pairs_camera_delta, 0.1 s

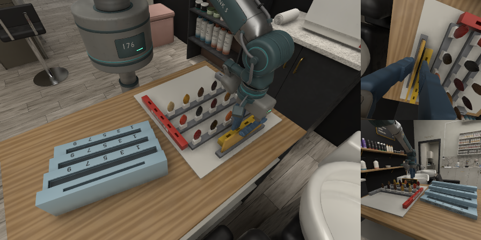R 177 20 571, -1 64 77, -59 -63 51, 17. Base. Camera 551, 2 -65 -76

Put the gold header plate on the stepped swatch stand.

position x=-1 y=+4 z=+0 rotation rx=-0.5 ry=+0.4 rz=+0.6
